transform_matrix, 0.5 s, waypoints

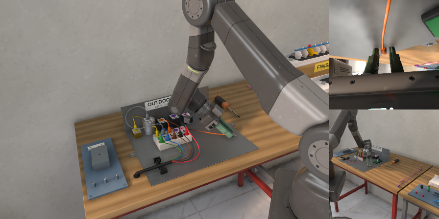R 348 -309 799, -70 -11 -70, 16 -99 0, 19. Base. Camera 168 496 1333, 43 -78 -46, -89 -44 -10
matrix: 0.695 0.157 -0.701 0.348 0.112 -0.988 -0.110 -0.309 -0.710 -0.002 -0.704 0.799; gripper: 0.019
base: 0.000 0.000 0.000

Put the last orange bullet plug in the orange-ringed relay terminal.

matrix: 0.699 0.156 -0.697 0.348 0.116 -0.988 -0.105 -0.309 -0.705 -0.007 -0.709 0.803; gripper: 0.000
